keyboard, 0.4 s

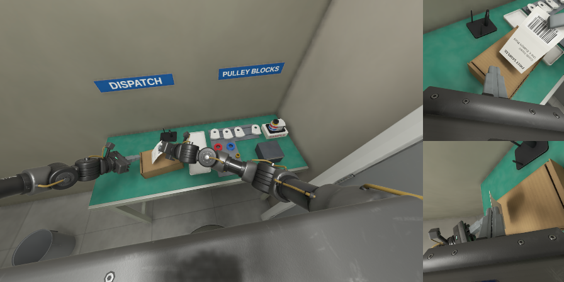R -243 608 401, -74 49 46, 61 77 17, 0. L -377 656 373, 46 64 61, 80 0 -60, 0. Base. Head -9 54. Camera 783, 0 81 59, 100 0 0

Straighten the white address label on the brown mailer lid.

R> a18 f6 w1 q2 x1
